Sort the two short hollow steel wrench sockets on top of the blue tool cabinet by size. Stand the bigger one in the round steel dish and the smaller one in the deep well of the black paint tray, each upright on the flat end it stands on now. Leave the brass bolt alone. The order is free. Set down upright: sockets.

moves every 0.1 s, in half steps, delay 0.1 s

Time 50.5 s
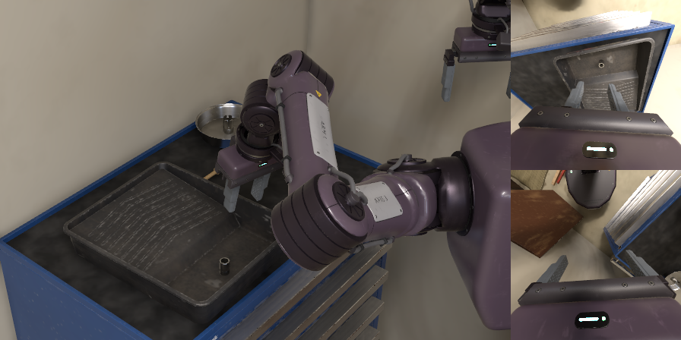C535 R608696584500600500401500489110e679629558 L502718534485597521420500440045e527659446

hold
hold
hold
hold
hold
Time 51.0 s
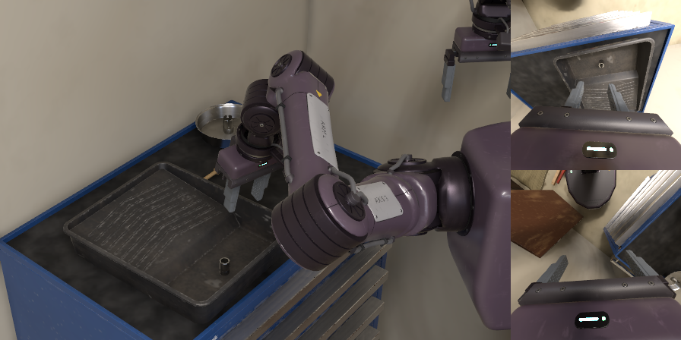C535 R608696584500600500401500489110e679629558 L502718534485597521420500440045e527659446

hold
hold
hold
hold
hold
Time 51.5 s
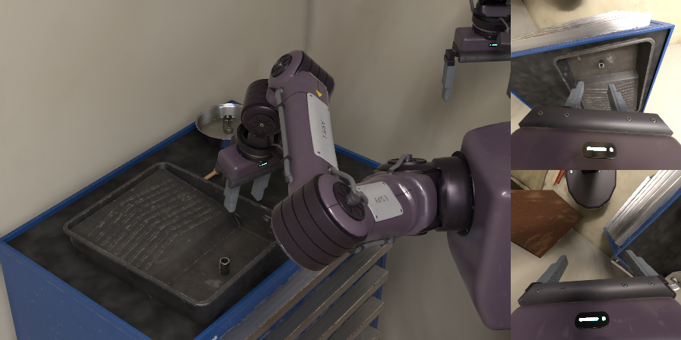C535 R608696584500600500401500489110e679629558 L502718534485597521420500440045e527659446

done
